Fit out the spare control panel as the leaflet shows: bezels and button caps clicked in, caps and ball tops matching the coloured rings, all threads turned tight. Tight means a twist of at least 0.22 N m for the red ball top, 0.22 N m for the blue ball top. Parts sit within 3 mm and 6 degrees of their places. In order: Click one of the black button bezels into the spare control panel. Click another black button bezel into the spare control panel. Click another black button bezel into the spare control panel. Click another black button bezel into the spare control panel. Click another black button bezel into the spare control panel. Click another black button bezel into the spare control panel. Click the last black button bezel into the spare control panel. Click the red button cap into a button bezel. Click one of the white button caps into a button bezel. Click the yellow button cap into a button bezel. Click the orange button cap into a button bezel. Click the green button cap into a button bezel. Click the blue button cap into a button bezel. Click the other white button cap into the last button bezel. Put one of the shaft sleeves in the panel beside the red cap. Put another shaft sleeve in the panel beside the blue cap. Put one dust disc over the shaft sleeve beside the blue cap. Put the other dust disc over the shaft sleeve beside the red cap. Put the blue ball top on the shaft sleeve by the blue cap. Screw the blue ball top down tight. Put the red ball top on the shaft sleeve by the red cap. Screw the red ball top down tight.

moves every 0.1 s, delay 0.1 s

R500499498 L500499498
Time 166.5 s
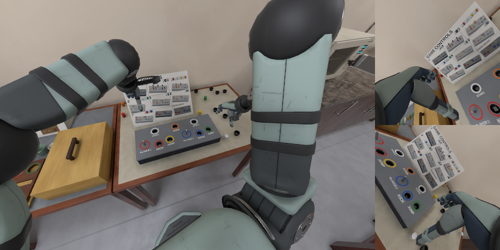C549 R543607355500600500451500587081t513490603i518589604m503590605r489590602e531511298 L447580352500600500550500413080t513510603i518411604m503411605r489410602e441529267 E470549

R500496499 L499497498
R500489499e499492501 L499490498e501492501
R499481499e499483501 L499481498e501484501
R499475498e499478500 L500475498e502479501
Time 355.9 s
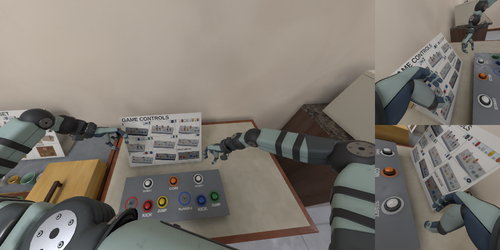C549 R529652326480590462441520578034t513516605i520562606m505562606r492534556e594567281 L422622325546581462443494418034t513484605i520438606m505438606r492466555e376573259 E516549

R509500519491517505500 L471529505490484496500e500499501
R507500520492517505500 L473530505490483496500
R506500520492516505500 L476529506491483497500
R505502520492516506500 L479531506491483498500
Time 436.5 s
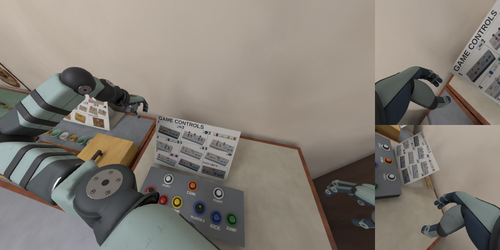C549 R601596263499600500477499597053t513506605i520572605m505572605r492534555e611558175 L447600357501600499457500410034t513484605i520438605m505438606r492466555e390563292 E536549

hold
hold
hold
L504499509500503500500t500501500i500498500m500498500
L509500521500506500500t500505500i500495500m500495500
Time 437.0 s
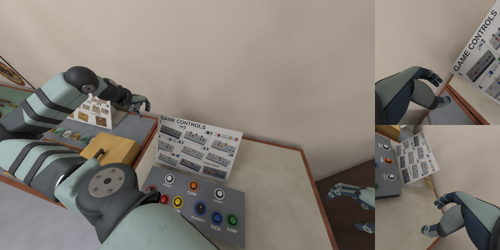C549 R601596262499600500478499597053t513506605i520572605m505572605r492534555e610558174 L448600357501600499456500410034t513484605i520438605m505438606r492466555e390563293 E536549

L515505533500509500500t500508500i500492500m500492500
L518511541500512500500
L520517544500513500500
L521519542501513500500
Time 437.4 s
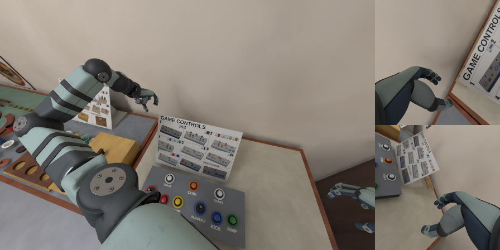C549 R601596262499600500478499597053t513506605i520572605m505572605r492534555e610558174 L455604375501600499441499419049t513491605i520430605m505430606r492466555e399569310 E536549

L521521540501513500500
Re500500499 L521523539501513500500e530509531
L521526536501512500500
L522528535502513500500
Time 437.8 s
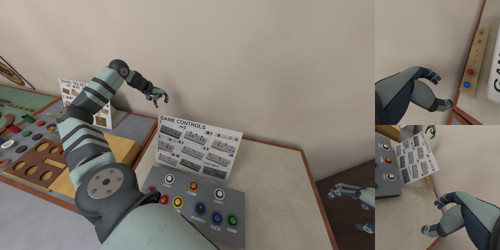C549 R601596262499600501478499597053t513506605i520572605m505572605r492534555e610558174 L464614392501600499427500432050t513492605i520430605m505430606r492466555e411573323 E536549

L521536530501513500500
L520540525501513500500
L518544516501512500500
L516546507501512500500
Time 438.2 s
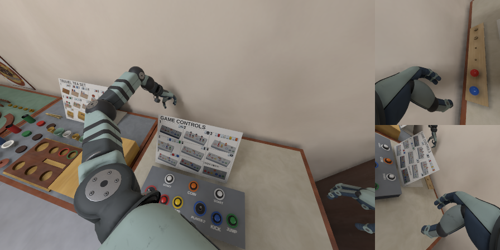C549 R601596262499600500478499597053t513506605i520572605m505572605r492534555e610558173 L472628402501600500416501445050t513492605i520430605m505430606r492466555e422576331 E536549

L512547498500512500500
L509548491500513500500
L505546486501512500500e509522501
L503543485501511500500
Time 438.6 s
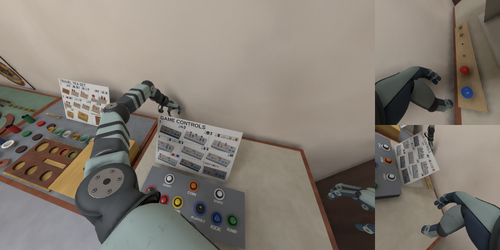C549 R601596262499600500478499597053t513506605i520572605m505572605r492534555e610558173 L477651401501600500407501464050t513492605i520430605m505430606r492466555e432585334 E536549

L501535488500509500500
L501525492500507500500
L500513496
hold
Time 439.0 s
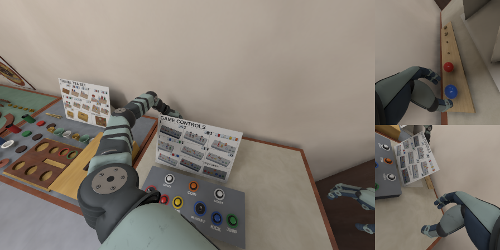C549 R601596262499600500478499597053t513506605i520572605m505572605r492534555e610558173 L478663398501600500404501473050t513492605i520430605m505430606r492466555e435590334 E536549

hold
hold
L500505498t500496500i500504500m500504500
L501512497t500494500i500505500m500505500
L501514497i500505500m500505500
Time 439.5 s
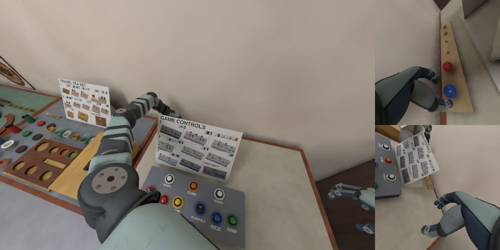C549 R601596262499600500478499597053t513506605i520572605m505572605r492534555e610558173 L478664398500600500404500473046t513490605i520432605m505431606r492466555e436591335 E536549

L501512499t500495500i500505500m500506500
L500509499t500496500i500505500m500506500
L500506498t500496500i500505500m500506500
Lt500496500i500505500m500506500
